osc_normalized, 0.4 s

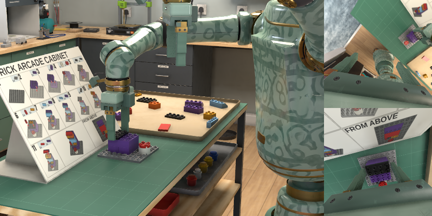R 559 -28 57, -1 0 -100, -52 -85 0, 71. L 446 217 307, 0 0 -100, 0 -100 0, 110. Base. Camera 664 1408 499, -15 -96 -25, -99 15 1

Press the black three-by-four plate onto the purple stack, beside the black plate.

[0.003, 0.001, 0.058, 0.000, 0.000, 0.000, -0.41, 0.000, 0.000, 0.000, 0.000, 0.000, 0.000, -1.00, 0.000, 0.000, 0.000]
